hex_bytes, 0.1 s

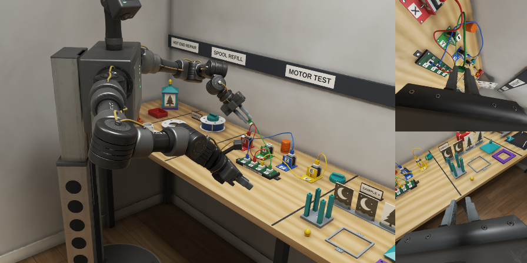R 176 621 1090, 73 64 23, 30 0 -95, 22. L 248 622 1676, 72 68 -17, 67 -73 -7, 16. Base. Camera 1615, 1 38 92, 100 -3 0

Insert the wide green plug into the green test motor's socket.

800800800800800800CD67FA82B80982182B841FFF800800800
